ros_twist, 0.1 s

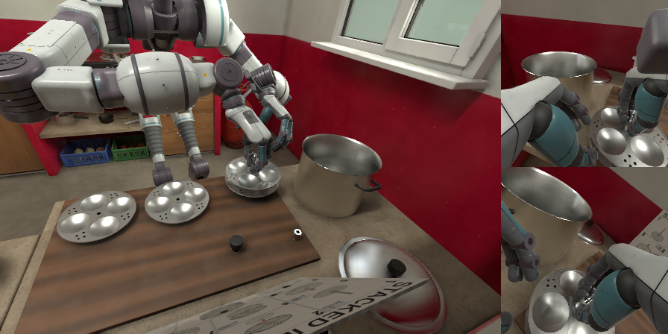R 700 81 96, 4 1 -100, 98 18 4, 7, tips 21 43 153, 34 71 154, 9 70 155. L 633 174 110, 32 -50 -80, -89 -45 -7, 38, tips 22 -29 154, 33 -87 155, 9 -87 155. Base. Camera 1163 -236 480, -68 45 -58, 50 86 8

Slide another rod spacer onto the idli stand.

right_twist: {linear: {x: -0.005, y: 0.001, z: -0.001}, angular: {x: 0.00, y: 0.00, z: 0.00}}
right_gripper: {position: 0.000}
right_thumb: {thumb_x: -0.010, thumb_y: -0.041, thumb_z: 0.010}
right_index: {index_x: 0.000, index_y: 0.029, index_z: 0.000}
right_middle: {middle_x: 0.000, middle_y: 0.020, middle_z: 0.020}
left_twist: {linear: {x: 0.000, y: 0.000, z: 0.000}, angular: {x: 0.00, y: 0.00, z: 0.00}}
left_gripper: {position: 0.037}
left_thumb: {thumb_x: 0.000, thumb_y: 0.000, thumb_z: 0.000}
left_index: {index_x: 0.000, index_y: 0.000, index_z: 0.000}
left_middle: {middle_x: 0.000, middle_y: 0.000, middle_z: 0.000}
cmd_vel: {linear: {x: 0.000, y: 0.000}, angular: {z: 0.00}}
